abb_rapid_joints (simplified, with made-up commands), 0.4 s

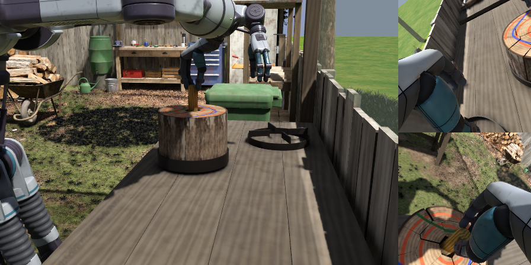R joints 103 19 -98 87 132 -70 -74, 575 131 1140, -3 2 -100, -68 74 4, 25, tips 22 34 153, 30 81 154, 5 78 155. L joints 105 41 -104 53 136 -73 -76, 832 328 1144, 0 0 -100, -16 99 0, 85, tips 21 -5 153, 30 -110 155, 6 -111 155. Torso joints 559. Base. Camera 563 -1286 1344, 2 97 -26, 100 -2 -1
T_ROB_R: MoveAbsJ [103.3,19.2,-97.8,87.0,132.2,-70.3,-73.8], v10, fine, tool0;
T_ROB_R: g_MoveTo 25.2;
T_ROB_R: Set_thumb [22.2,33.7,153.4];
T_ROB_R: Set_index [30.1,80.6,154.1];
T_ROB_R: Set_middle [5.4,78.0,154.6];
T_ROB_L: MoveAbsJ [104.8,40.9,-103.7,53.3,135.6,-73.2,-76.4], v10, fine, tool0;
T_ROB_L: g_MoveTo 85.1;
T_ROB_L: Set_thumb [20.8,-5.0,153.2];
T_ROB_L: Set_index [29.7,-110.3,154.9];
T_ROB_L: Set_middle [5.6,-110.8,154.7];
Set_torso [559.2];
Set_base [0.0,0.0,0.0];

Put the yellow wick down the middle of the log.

T_ROB_R: MoveAbsJ [99.3,18.8,-99.9,86.2,129.6,-67.3,-76.3], v200, fine, tool0;
T_ROB_R: g_MoveTo 10.5;
T_ROB_R: Set_thumb [22.0,41.7,151.2];
T_ROB_R: Set_index [29.9,75.9,153.0];
T_ROB_R: Set_middle [5.6,74.5,153.5];
T_ROB_L: MoveAbsJ [104.5,40.8,-103.7,52.9,135.7,-73.3,-76.5], v10, fine, tool0;
T_ROB_L: Set_thumb [20.9,-4.8,153.2];
T_ROB_L: Set_index [29.6,-110.5,154.9];
T_ROB_L: Set_middle [5.5,-111.0,154.7];
Set_torso [560.1];
Set_base [0.1,0.0,0.0];
